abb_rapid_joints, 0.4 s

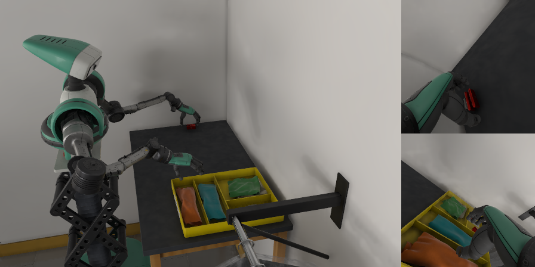R joints 32 82 -53 136 16 -54 76, 442 -248 161, 30 1 -95, 95 0 30, 70, tips 15 5 124, 21 89 126, 4 89 126, -13 90 121, -27 91 108. L joints 23 33 4 73 37 -58 -24, 566 465 40, 6 13 -99, -99 13 -5, 78, tips 15 0 124, 21 -93 125, 4 -94 125, -13 -94 122, -27 -95 107. Torso joints 345. Base. Camera 230 -1589 1069, 17 87 -47, 98 -20 -3
T_ROB_R: MoveAbsJ [32.5,81.8,-52.8,135.9,15.6,-54.0,76.0], vmax, fine, tool0;
T_ROB_R: g_MoveTo 69.8;
T_ROB_R: Set_thumb [15.2,4.6,123.9];
T_ROB_R: Set_index [21.3,89.4,125.7];
T_ROB_R: Set_middle [3.8,89.5,125.5];
T_ROB_R: Set_ring [-12.8,89.8,121.2];
T_ROB_R: Set_little [-27.0,91.1,108.4];
T_ROB_L: MoveAbsJ [22.8,32.8,4.2,72.8,36.8,-58.4,-24.4], vmax, fine, tool0;
T_ROB_L: g_MoveTo 78.1;
T_ROB_L: Set_thumb [14.8,-0.3,124.4];
T_ROB_L: Set_index [21.3,-93.3,125.2];
T_ROB_L: Set_middle [3.8,-93.5,125.0];
T_ROB_L: Set_ring [-12.5,-93.7,121.7];
T_ROB_L: Set_little [-27.4,-94.8,107.0];
Set_torso [345.3];
Set_base [0.0,0.0,0.0];

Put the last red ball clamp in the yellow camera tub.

T_ROB_R: g_MoveTo 69.4;
T_ROB_R: Set_thumb [15.2,5.1,124.0];
T_ROB_R: Set_index [21.2,88.7,125.4];
T_ROB_R: Set_middle [3.5,89.0,125.2];
T_ROB_R: Set_little [-27.1,91.2,108.4];
T_ROB_L: MoveAbsJ [22.8,32.3,3.9,71.3,36.8,-56.9,-25.1], vmax, fine, tool0;
T_ROB_L: g_MoveTo 77.9;
T_ROB_L: Set_thumb [14.9,-0.2,124.4];
T_ROB_L: Set_index [21.2,-93.5,125.1];
T_ROB_L: Set_middle [3.8,-93.7,125.0];
T_ROB_L: Set_ring [-12.5,-93.9,121.7];
T_ROB_L: Set_little [-27.4,-94.9,106.9];
Set_base [0.1,0.0,0.0];
